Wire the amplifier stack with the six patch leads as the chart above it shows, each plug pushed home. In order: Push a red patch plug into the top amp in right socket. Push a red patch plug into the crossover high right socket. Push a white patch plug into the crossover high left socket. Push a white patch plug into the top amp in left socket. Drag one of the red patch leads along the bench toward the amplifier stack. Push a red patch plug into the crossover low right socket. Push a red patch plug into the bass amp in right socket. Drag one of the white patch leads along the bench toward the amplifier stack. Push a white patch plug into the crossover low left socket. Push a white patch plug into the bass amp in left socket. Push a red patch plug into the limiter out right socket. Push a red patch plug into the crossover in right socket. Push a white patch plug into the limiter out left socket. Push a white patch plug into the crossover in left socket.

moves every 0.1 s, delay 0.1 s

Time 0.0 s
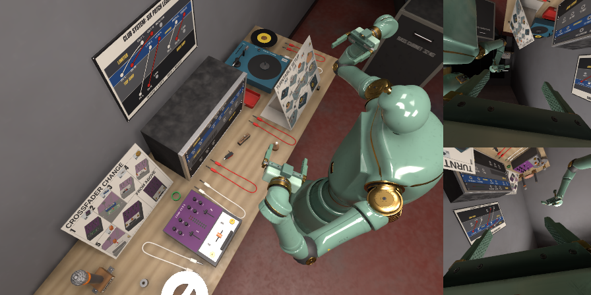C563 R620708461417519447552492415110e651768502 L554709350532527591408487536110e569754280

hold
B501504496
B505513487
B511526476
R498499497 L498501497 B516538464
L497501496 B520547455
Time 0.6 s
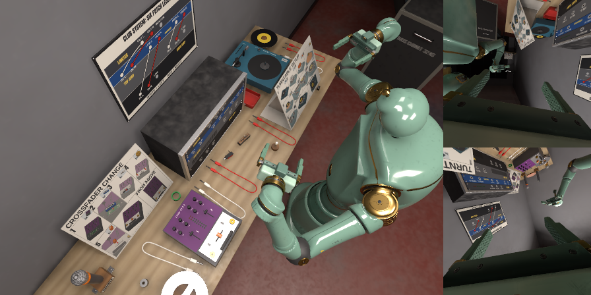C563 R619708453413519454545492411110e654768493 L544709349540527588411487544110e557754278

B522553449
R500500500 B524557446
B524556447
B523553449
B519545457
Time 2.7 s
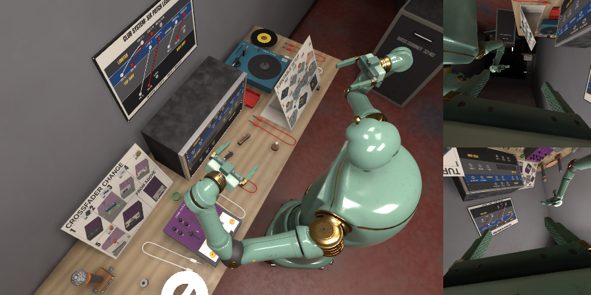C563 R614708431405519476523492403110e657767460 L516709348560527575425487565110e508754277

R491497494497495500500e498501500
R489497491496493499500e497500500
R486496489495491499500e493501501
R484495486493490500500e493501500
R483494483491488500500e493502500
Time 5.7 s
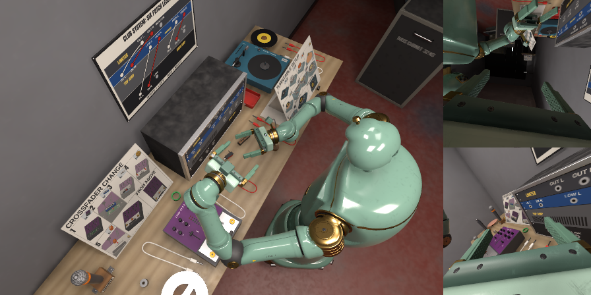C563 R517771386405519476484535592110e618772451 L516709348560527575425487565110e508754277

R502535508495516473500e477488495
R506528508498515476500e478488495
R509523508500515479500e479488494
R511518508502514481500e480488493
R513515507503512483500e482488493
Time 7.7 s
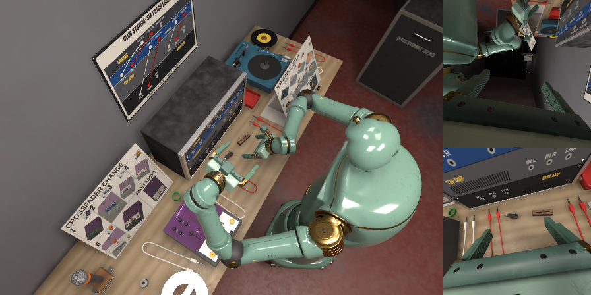C563 R532788397443574536553500585110e594756442 L516709348560527575425487565110e508754277

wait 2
L501499501
L502497502501500498500
L503495504501499497500e500500500
L505493506502499495500e500499498
L506491508503499494500e500500499
L507489509503499492500e500501501
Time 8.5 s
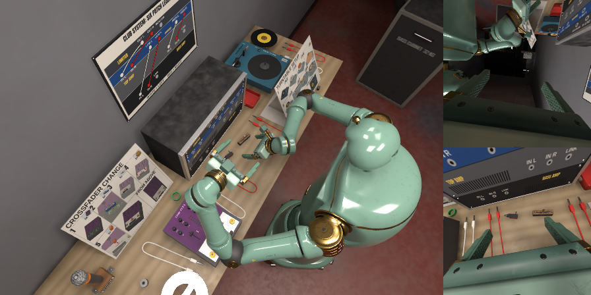C563 R532788397443574536553500585110e594756442 L517707351561522576424490564110e508754277

L508486511503499490500e500501501
L509484512503500487500e500501501
L510481512504500484500e501502499
L510478512504500482500e501502500
R501500500 L509475512504500479500e501502501
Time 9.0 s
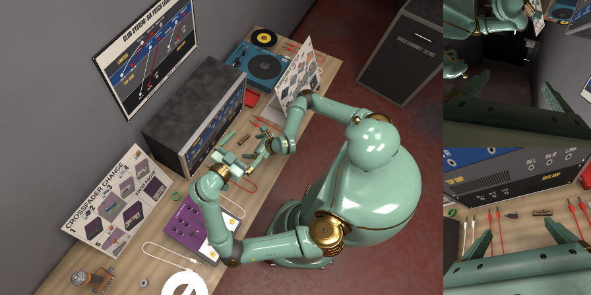C563 R531788397443574536553500585110e594756442 L521698357563503578422504563110e508754278

L508473511503501475500e501503501
L506472511502502472500e500502501
L504470511502503469500e500503501
L500470510501503466500e501504501
L495472510500504463500e501504501
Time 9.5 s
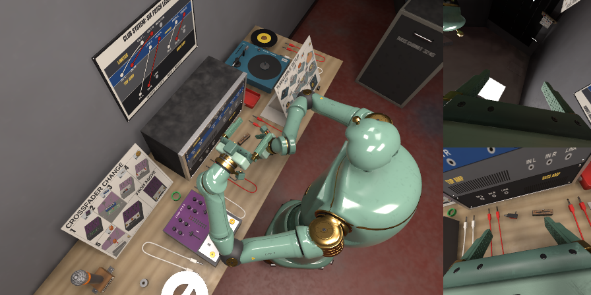C563 R532788397443574536553500585110e595756442 L524682364557466575438542566110e508755279

L489474511499506459500e501504501
L483479512497507457500e501503501
L477485514495507455500e501503501
L473492516494507453500e501504501
L469501519494507452500e501504502
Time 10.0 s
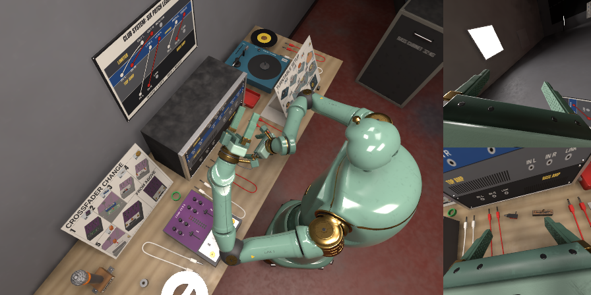C563 R532788397443574536553500585110e595756442 L515673370530438573489573567110e508756279

L466512521493507450500
L465525523491506449500
L467536524490504450500
L469546524489503451500e500502501
L473556522488501452500e500500500
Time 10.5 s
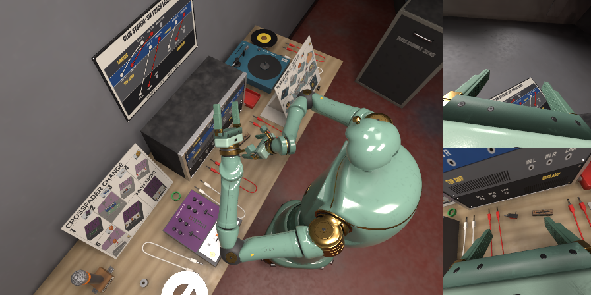C563 R532788397443574536553500585110e595756442 L497684382481445581561558554110e509758280

L479563518487498454500e500500500
L486569513486496457500e500500500
L492572508486494460500e500500500
L497573502485492463500e500500501
L502571495484491467500e500500501
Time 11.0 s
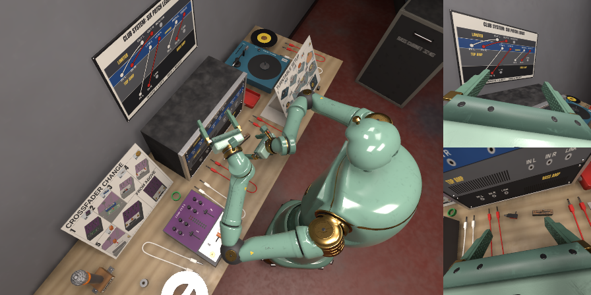C563 R532788397443574536553500585110e595756442 L489724389448499585585503552110e509759280

L505568489483489470500e500500502
L508564484483489474500e500500502
L511557481483489479500e500500502
L512551479483489483500e500500503
L511543477485489486500e500500503
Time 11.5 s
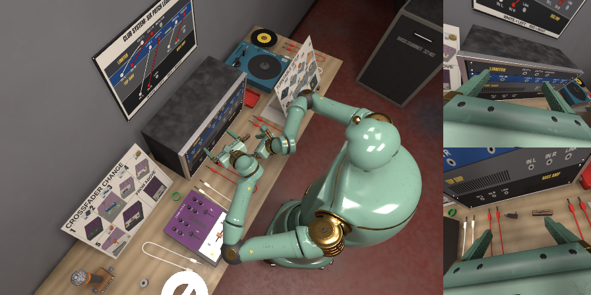C563 R532788397443574536553500585110e595756442 L493755382443544569572485568110e509760281

L511537477486490489500
L510530477486492491500
L509524479488493494500
L507520481490493496500
L506516484491494497500
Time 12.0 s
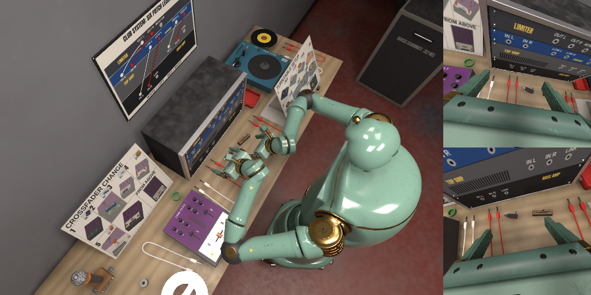C563 R532788397443574536553500585110e595756442 L499773369443569545557493582110e509760281

L505511487492496498500e500501502
L504508489494497498500e501503502
L503506492496498499500
L502504495497499499500
hold
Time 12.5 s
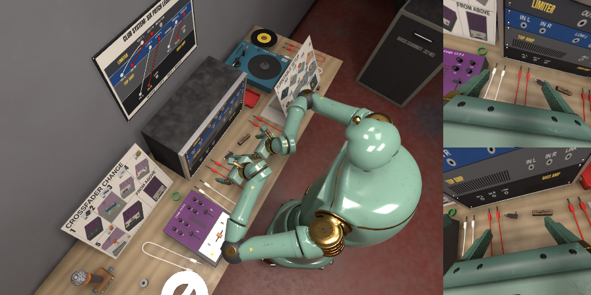C563 R532788397443574536553500585110e595756442 L501778364443574535552500585110e509761281

hold
L500501500500500500488
L501510503
L501521507500500500466
L502532510
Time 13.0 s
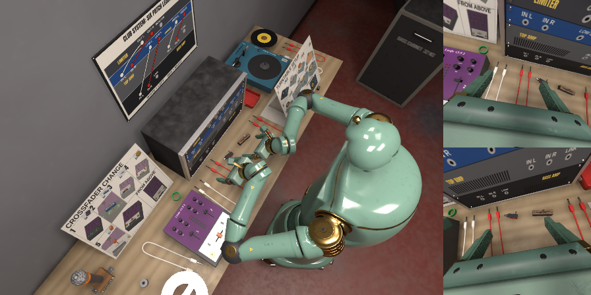C563 R532788397443574536553500585110e595756442 L501781365443575535552500585083e510764282

L502539512501500501479
L502543513
L502544514500500501483
L500543514
L498541514
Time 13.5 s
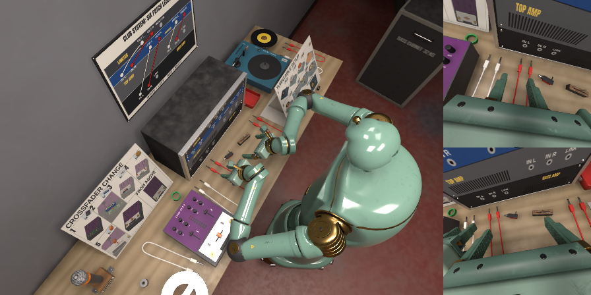C563 R532788397443574536553500585110e595756442 L502803371442574534552501586038e516776285

L494532511
L492521508
L494510504
L498503502501500500497
L500500500501500500497
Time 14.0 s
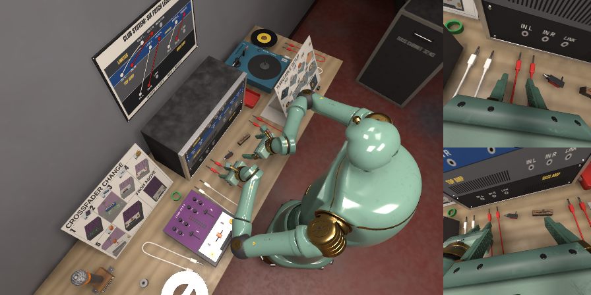C563 R532788397443574536553500585110e595756442 L498816376442574534552500586035e518779287

hold
hold
hold
L495504504
L489509507
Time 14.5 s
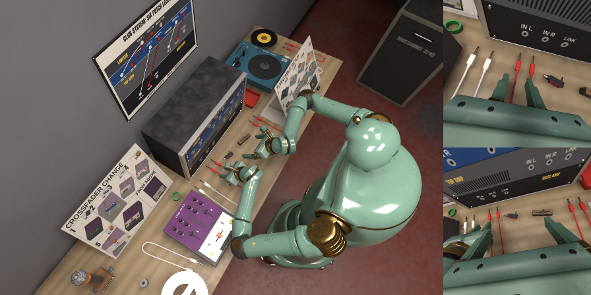C563 R532788397443574536553500585110e595756442 L497817377442574535552500586035e518779287

L484513511500501500500e498497508
L482515512e498496510
L484513510
L488510507
L493508505
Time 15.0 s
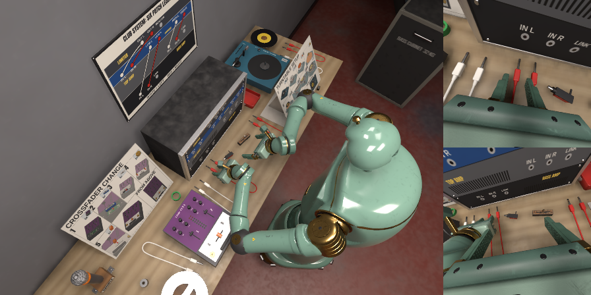C563 R532788397443574536553500585110e595756442 L489824382443574535552500585035e518778291

L496506503
L498505502
L498504501
L498503501
L499503501
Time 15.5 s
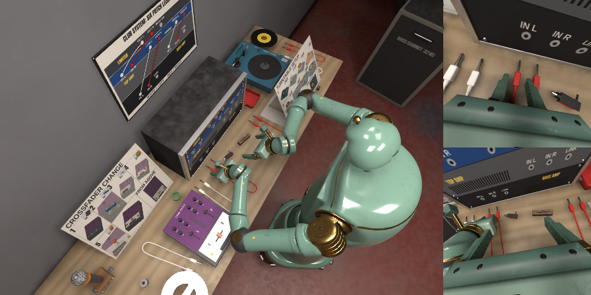C563 R532788397443574536553500585110e595756442 L487827383443574535552499585035e519778292

L500502500
L500502500499500500500
hold
L500502500499500500465
L500502499500500500500
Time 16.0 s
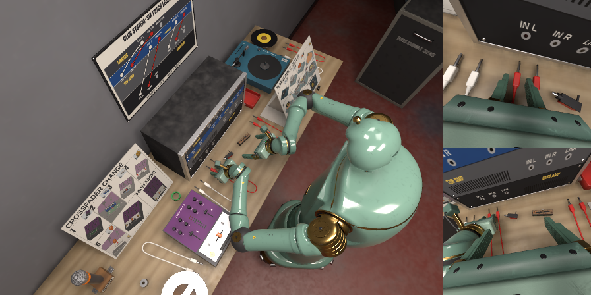C563 R532788397443574536553500585110e595756442 L488827383443574535552500585017e519779293

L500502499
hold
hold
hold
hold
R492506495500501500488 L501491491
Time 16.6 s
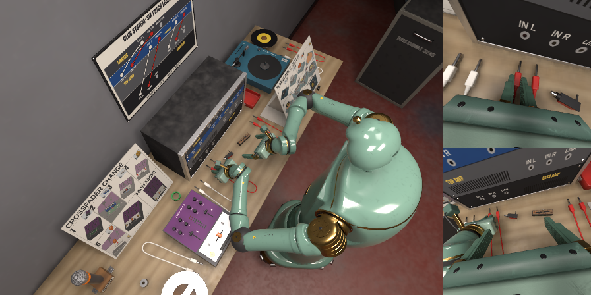C563 R532788397443574536553500585110e595756442 L488827383443574536552500585013e519779293

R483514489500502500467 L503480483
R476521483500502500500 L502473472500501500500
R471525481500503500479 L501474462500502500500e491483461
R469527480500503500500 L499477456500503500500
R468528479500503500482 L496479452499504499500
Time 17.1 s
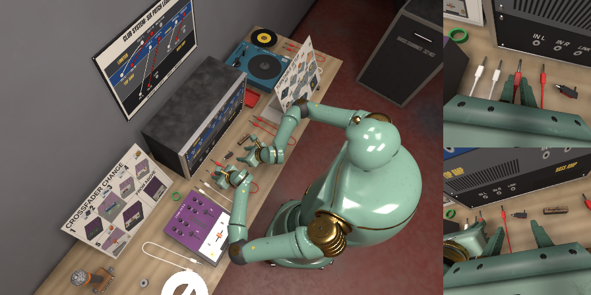C563 R517801388446575539558499581041e587762429 L488814365444574537555500583013e515772276

R468528481500503501500 L496480450499504499500
R470528485500502501500 L496482452500504500500
R476525494 L497485460500504500500
R483519502 L498489471
R492510504 L499493485
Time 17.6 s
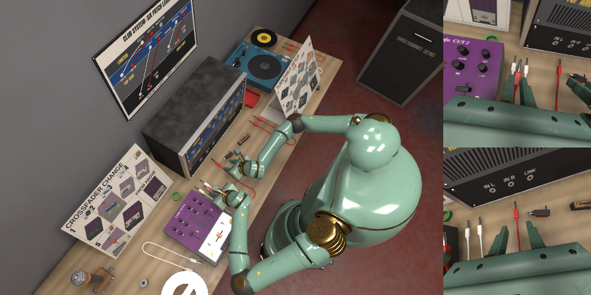C563 R504813384447575541561499580038e581766416 L487806346446574541560500580013e518760252

R498503502499500501497
hold
R501500500500500500500
hold
hold
R500499500
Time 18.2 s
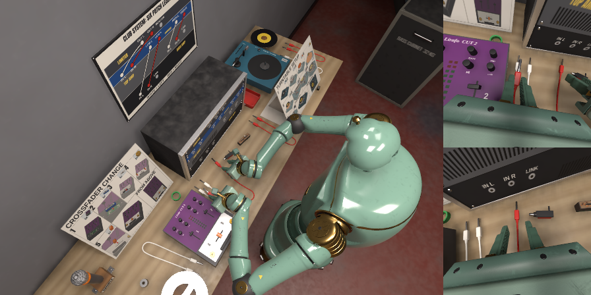C563 R504814384447575540560500580035e582766416 L487806344446574540560500580013e519760251

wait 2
R495506503500503500500
R490513506500507500500
R485518510500509500500
R482520513500509500500
R484517514
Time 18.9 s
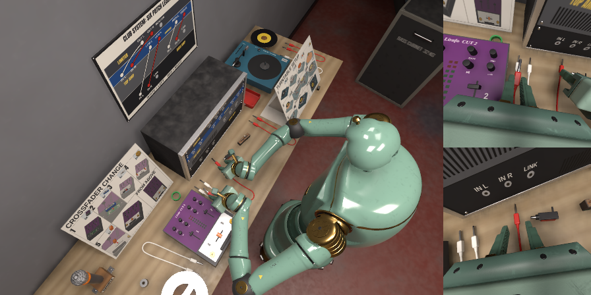C563 R497821388452575546570500572035e579767408 L487806344446574540560500580013e519760251

R488512512500502501500
R494506507
R498502502
R500500500500500500500
hold
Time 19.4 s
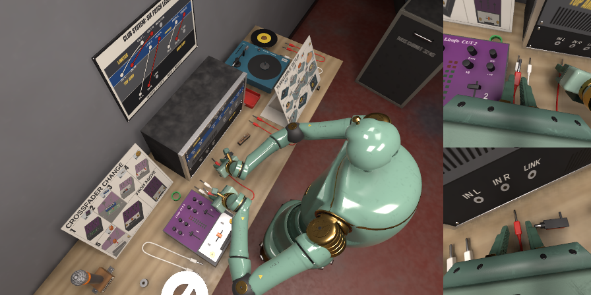C563 R494824392453574547571500570035e579767405 L487806344446574540560500580013e519760251

hold
hold
R500501501
R500503501
R500504500
R500504500e499498499
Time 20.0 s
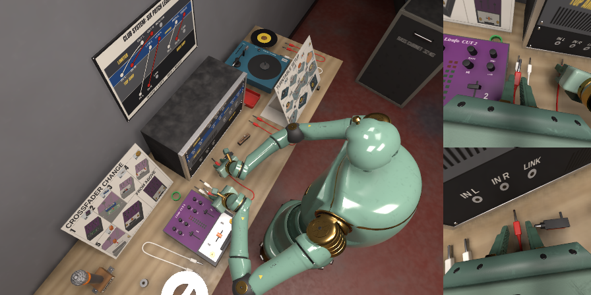C563 R494826392453574547571500570035e579767404 L487806344446574540560500580013e519760251

R500504500
R501504500
R501504499
R501499500
hold
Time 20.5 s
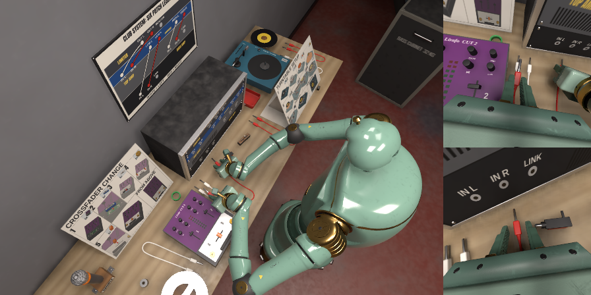C563 R494827392453574548571500570035e578767404 L487806344446574540560500580013e519760251

hold
hold
hold
R500500500
R500500500500500500465
hold
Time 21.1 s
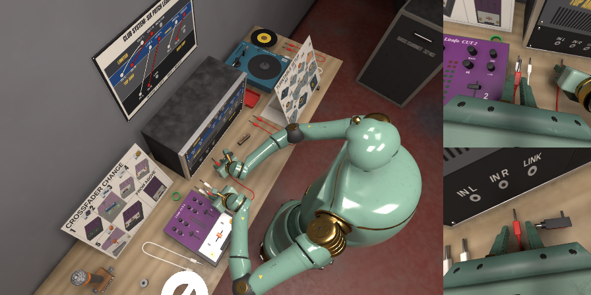C563 R494827392453574547571500570035e578767404 L487806344446574540560500580013e519760251

hold
hold
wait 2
R504488498
R508475497
R515466500500499500500
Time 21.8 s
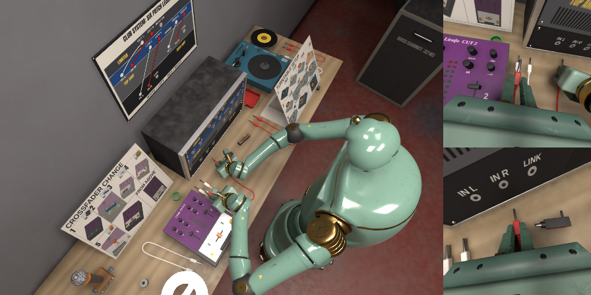C563 R495822391453574547571500571013e579766407 L487806344446574541560500580013e519760251

R522464504500498499500e507492532 L502499501
R529463508499497499500e510492537 L510495508500499500500
R533464510499497498500e513493537 L520489517499499499500
R534465512500497498500e514493534 L529485526499498499500
R535465512500497498500e515491531 L534482531499497498500
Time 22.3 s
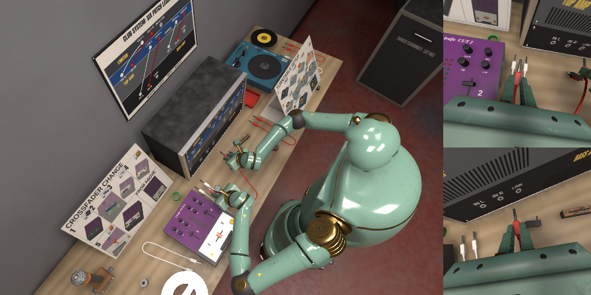C563 R509805394451576544567500574013e585763426 L492803349447575539559500580013e516763258

R535465511499497499500e515488530 L536481533499497498500
R535464511499497499500 L538481533498497498500
R536465511500497498500 L538481533
R535464511500496498500 L536481532499498499500e494497558
R535465510499496498500 L529485526499498499500
